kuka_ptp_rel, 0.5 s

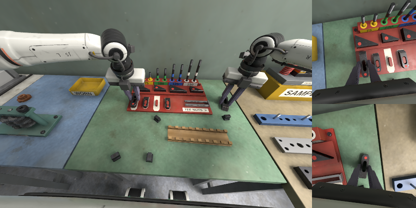R joints 102 51 -104 85 -82 86 -129, 519 -322 16, 0 0 -100, -31 -95 0, 27. L joints 104 34 -99 105 -94 81 -109, 502 126 43, 26 0 -96, 0 -100 0, 28. Torso joints 275. Base. Head 3 48. Camera 148 4 392, 67 3 -74, 5 -100 0

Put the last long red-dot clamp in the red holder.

R: PTP_REL {A1 0.02, A2 -0.05, A3 0.00, A4 -0.06, A5 0.02, A6 0.04, A7 -0.01}
R: GRIP(0.4)
L: PTP_REL {A1 -0.32, A2 0.31, A3 -0.18, A4 0.06, A5 -0.34, A6 -0.29, A7 -0.18}
L: GRIP(0.0)
